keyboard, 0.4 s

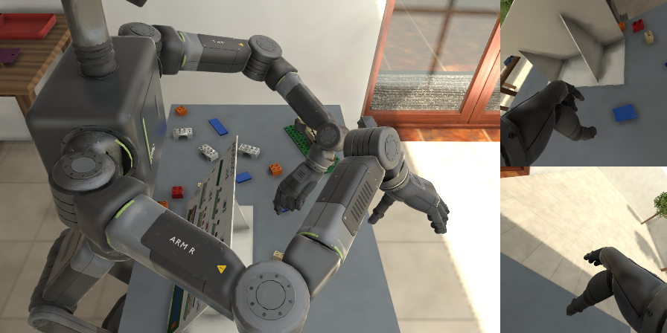R 302 641 533, 0 100 0, 100 0 2, 96, tips 15 -12 123, 21 106 124, 4 106 125, -13 107 122, -28 104 102. L 111 849 754, 0 100 0, 82 0 57, 41, tips 15 -8 125, 15 -85 125, 6 -43 74, -10 -40 66, -22 -39 59. Base. Camera 1688, 0 69 73, 100 0 0

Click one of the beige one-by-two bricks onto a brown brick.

R> s1 L> a14 f9 s62 e26 l1
